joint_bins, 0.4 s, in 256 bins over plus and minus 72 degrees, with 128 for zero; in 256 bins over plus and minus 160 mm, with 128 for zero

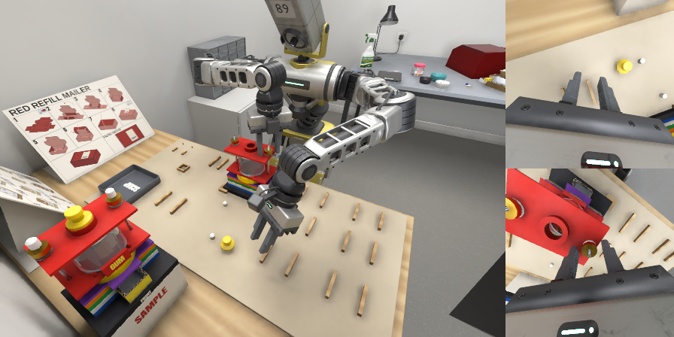R joints 104 1 -85 77 -78 99 -147, 421 63 1010, 0 0 -100, -69 72 0, 41. L joints 101 27 -108 59 -75 59 0, 655 170 931, 36 -21 -91, -49 -87 0, 30. Torso joints 345. Base. Camera 930 336 1398, -66 -43 -62, -52 85 -3

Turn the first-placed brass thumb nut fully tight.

128 128 128 128 128 128 128 36 128 128 128 128 128 128 128 70 128 128 128 128
